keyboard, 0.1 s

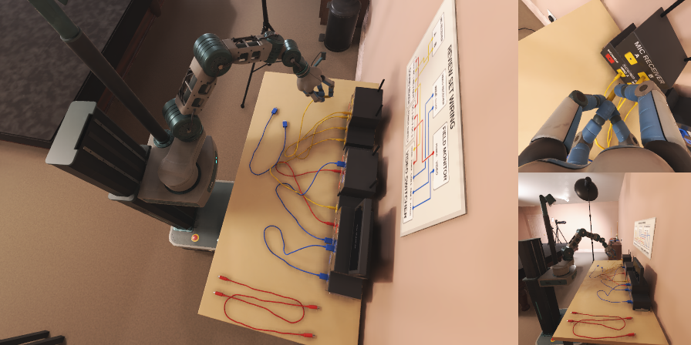R 174 925 718, 52 85 -8, -13 -1 -99, 3, tips 0 -9 157, 36 0 159, 0 13 159, 8 0 142. Base. Camera 1064, -9 92 38, 100 10 0

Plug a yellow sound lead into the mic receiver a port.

> d14 f7 w1 e1 l2 x3
